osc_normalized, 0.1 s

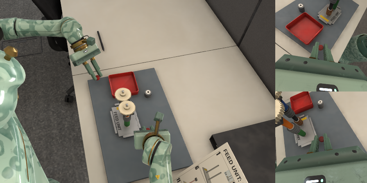R 552 -69 59, 36 62 -70, 86 -50 0, 17. L 522 241 66, 8 -71 -70, -99 -11 0, 17. Camera 264 -371 866, 35 46 -81, 82 -57 3

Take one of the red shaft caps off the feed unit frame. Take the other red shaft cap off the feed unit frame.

[-0.001, 0.000, -0.048, 0.000, 0.000, 0.000, 1.00, 0.000, 0.003, -0.059, 0.000, 0.000, 0.000, 1.00]
